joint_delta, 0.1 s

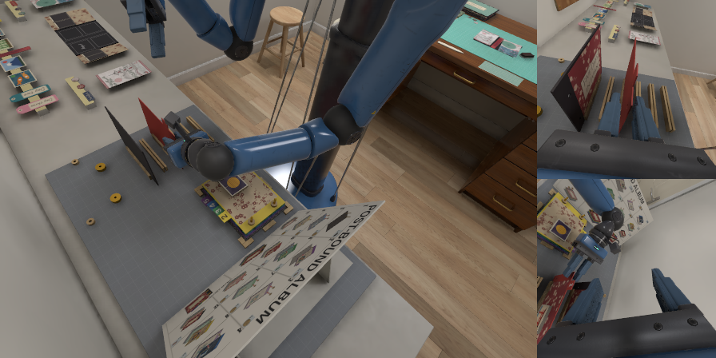R joints 22 7 139 67 -107 65, 450 -156 366, 47 76 -45, 39 28 88, 75. L joints -17 10 88 59 -79 105, 482 -101 135, 1 -88 -47, -100 -1 0, 22. Torso joints 717. Base. Camera 651 390 670, -43 -37 -82, -74 67 8

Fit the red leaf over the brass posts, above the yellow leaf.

L483507476500525493500 B500500500
